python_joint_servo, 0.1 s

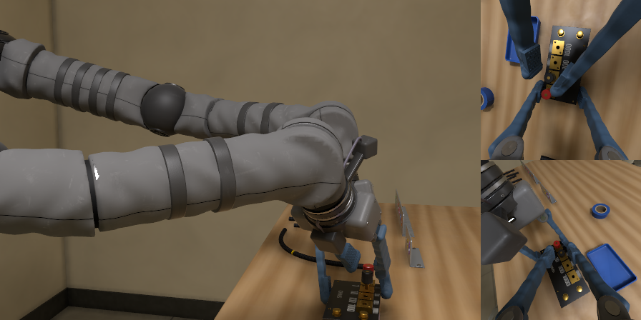R joints 64 8 -53 49 -119 66 -60, 756 49 92, 32 67 -67, 90 -43 0, 28. L joints 72 11 -68 40 -130 85 -97, 744 87 34, 18 -27 -95, -97 9 -21, 72. Camera 709 -687 342, -18 97 -14, 98 18 0
right.servo_j([1.114, 0.136, -0.920, 0.853, -2.078, 1.152, -1.047])
right.gripper.move(0.028)
left.servo_j([1.257, 0.184, -1.186, 0.703, -2.270, 1.488, -1.691])
left.gripper.move(0.072)

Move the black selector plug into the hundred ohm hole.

right.servo_j([1.093, 0.127, -0.917, 0.833, -2.075, 1.123, -1.056])
left.servo_j([1.248, 0.185, -1.185, 0.703, -2.269, 1.478, -1.691])
left.gripper.move(0.045)
